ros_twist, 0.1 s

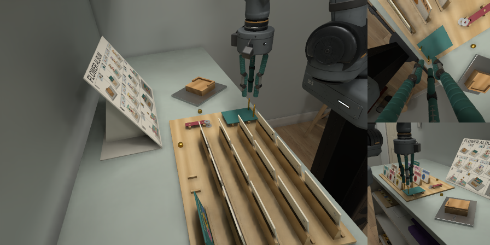R 306 -109 97, 0 0 -100, 99 12 0, 26. Camera 606 514 461, -9 -81 -58, -98 17 -9

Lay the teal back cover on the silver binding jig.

twist: {linear: {x: 0.004, y: -0.008, z: -0.100}, angular: {x: 0.00, y: 0.00, z: 0.00}}
gripper: {position: 0.022}
